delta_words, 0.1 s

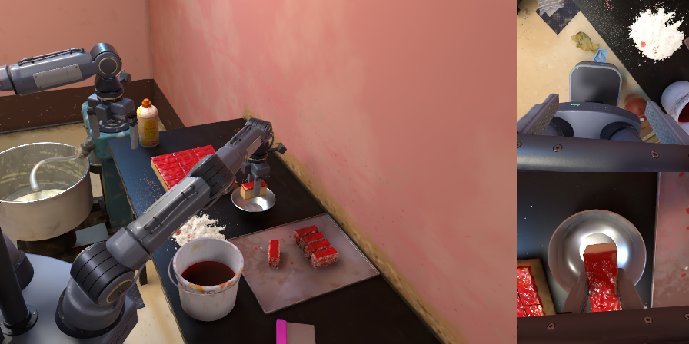R 48 931 1236, 0 100 0, 43 0 -90, 32. L -343 676 1088, 0 100 0, 94 0 -34, 110. Camera 1039, 4 57 82, 100 -7 0

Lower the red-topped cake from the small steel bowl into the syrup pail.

R left 10 up 35 near 31 tipaway 0 close 1 L right 0 tipaway 0
